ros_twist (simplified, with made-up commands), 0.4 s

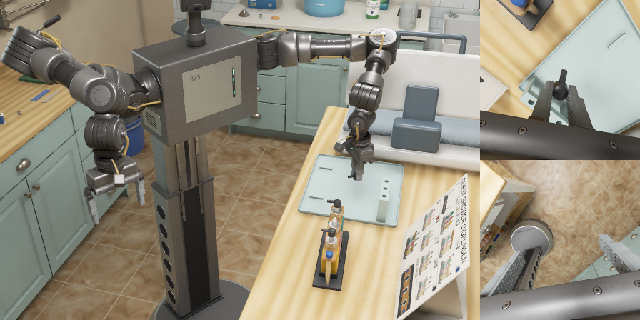R 418 -476 407, 0 0 -100, 0 -100 0, 110. L 441 346 172, 0 1 -100, -94 35 0, 21. Base. Camera 1488 -884 1230, -69 50 -53, 60 80 -3

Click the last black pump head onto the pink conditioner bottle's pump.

right_twist: {linear: {x: 0.000, y: 0.000, z: 0.000}, angular: {x: 0.00, y: 0.00, z: 0.00}}
right_gripper: {position: 0.110}
left_twist: {linear: {x: 0.120, y: -0.225, z: 0.072}, angular: {x: 0.01, y: 0.00, z: -0.68}}
left_gripper: {position: 0.010}
cmd_vel: {linear: {x: 0.000, y: 0.000}, angular: {z: 0.000}}
